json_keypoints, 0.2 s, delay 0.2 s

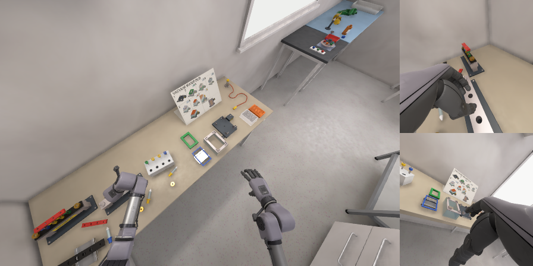R 325 -256 209, 33 9 -94, 91 25 34, 96, tips 15 -12 123, 26 105 124, 5 106 125, -16 106 122, -40 102 103. L 305 471 152, 24 23 -94, 67 -75 -2, 29, tips 15 -24 125, 22 -69 125, 5 -69 125, -11 -40 66, -27 -38 59. Base. Head 0 62. Camera 225 0 968, 47 0 -88, 0 -100 0
{"right": {"points": [285.1, -266.5, 321.2, 272.3, -269.8, 188.6, 377.5, -241.4, 228.5], "thumb": [15.0, -12.1, 123.1], "index": [25.9, 105.4, 124.4], "middle": [5.0, 106.3, 125.3], "ring": [-16.1, 106.2, 121.7], "little": [-39.7, 102.0, 103.2]}, "left": {"points": [276.2, 443.3, 265.4, 321.1, 452.7, 151.7, 288.1, 489.6, 152.5], "thumb": [15.2, -24.4, 124.6], "index": [22.4, -68.8, 125.2], "middle": [5.0, -68.9, 125.5], "ring": [-11.3, -40.4, 65.8], "little": [-27.1, -37.7, 59.4]}, "base": [0.0, 0.0, 0.000], "head": [-0.001, 1.081]}

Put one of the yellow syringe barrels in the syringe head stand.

{"right": {"points": [284.6, -265.7, 320.9, 272.0, -269.4, 188.3, 377.1, -241.0, 228.2], "thumb": [15.0, -12.0, 123.1]}, "left": {"points": [275.2, 444.2, 265.1, 320.3, 453.3, 151.5, 287.5, 490.1, 152.2], "thumb": [15.1, -25.0, 124.3], "index": [22.3, -68.9, 125.9], "middle": [5.0, -68.7, 125.7], "ring": [-11.3, -39.7, 65.5], "little": [-27.1, -37.0, 59.4]}, "base": [-55.3, -0.4, -0.201]}
